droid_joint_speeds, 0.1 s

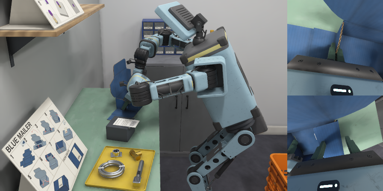R joints 132 27 -104 107 90 -79 86, 494 -95 92, 16 -3 -99, -10 -99 1, 64. L joints 110 34 -96 116 48 -77 81, 528 101 19, 51 -6 -86, -12 -99 0, 3. Torso joints 385. Base. Camera 63 1674 751, 20 -91 -37, -98 -21 0

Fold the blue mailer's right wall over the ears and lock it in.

[-0.01, -0.01, -0.01, 0.00, -0.03, 0.00, 0.01, 0.42, 0.00, 0.00, 0.00, 0.00, 0.00, 0.00, 0.00, 1.00, 0.000, 0.000, 0.000, 0.00]
